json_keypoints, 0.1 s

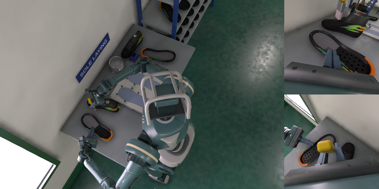R 523 55 173, 40 47 -79, 79 -61 5, 21. L 469 185 35, 36 -83 -44, -92 -39 -2, 3. Base. Camera -169 438 1715, 25 -35 -90, -87 -48 -6
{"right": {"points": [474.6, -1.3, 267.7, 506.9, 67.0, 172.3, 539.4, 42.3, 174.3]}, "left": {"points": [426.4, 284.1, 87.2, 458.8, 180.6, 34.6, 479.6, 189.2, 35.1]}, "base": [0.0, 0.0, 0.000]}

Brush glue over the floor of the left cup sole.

{"right": {"points": [494.9, -47.0, 277.3, 540.2, 11.6, 182.4, 555.1, -1.7, 183.3]}, "left": {"points": [425.7, 284.2, 81.0, 455.3, 180.8, 26.2, 479.6, 190.9, 26.6]}, "base": [-0.1, -0.2, 0.000]}
